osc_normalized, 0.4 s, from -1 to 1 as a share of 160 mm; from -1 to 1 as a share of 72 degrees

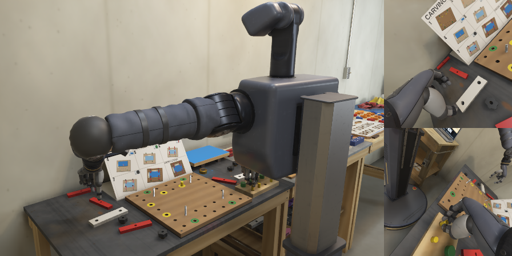R 313 -179 36, 1 0 -100, -23 97 0, 4, tips 15 36 124, 23 55 126, 6 56 125, -10 41 59, -22 40 53. L 468 441 100, 0 0 -100, -99 13 0, 51, tips 15 -14 124, 24 -80 125, 6 -80 125, -10 -40 66, -22 -39 59. Base. Camera -596 761 628, 80 -55 -26, -56 -83 0

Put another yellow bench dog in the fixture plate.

[0.015, 0.168, 0.211, 0.000, 0.000, 0.000, 1.00, 0.000, 0.000, 0.000, 0.000, 0.000, 0.000, 0.000, 0.000, 0.000, 0.000, 0.000, 0.000, -0.002, 0.002, 0.006, 0.000, 0.000, 0.000, 0.000, 0.000, 0.000, -0.07, 0.000, 0.000, 0.000, 0.000, 0.000, 0.000, 0.000, 0.000, 0.000, 0.000, 0.000, 0.000, 0.000, 0.000, 0.000, 0.000, 0.000, 0.000]
